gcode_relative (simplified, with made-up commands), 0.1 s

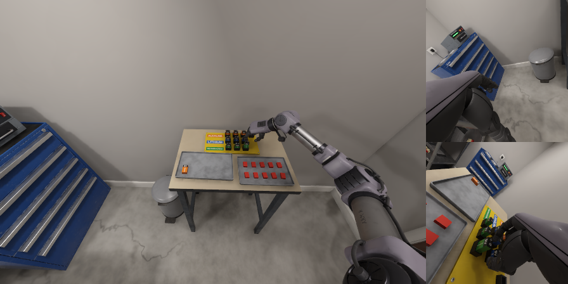R 525 -604 91, 26 -13 -96, 78 61 13, 19, tips 15 23 125, 23 70 125, 5 44 74, -11 40 66, -27 37 59. L 415 301 -9, 0 0 -100, -100 0 0, 96, tips 15 12 123, 26 -105 124, 5 -106 125, -16 -106 122, -40 -102 103. Base. Head -41 45. Camera 221 -54 655, 53 -47 -70, -66 -75 0

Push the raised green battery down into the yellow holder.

T1 G91 G1 X-0.6 Y-0.6 Z-3.0 A0.1 B0.1 C-0.1 S18.9
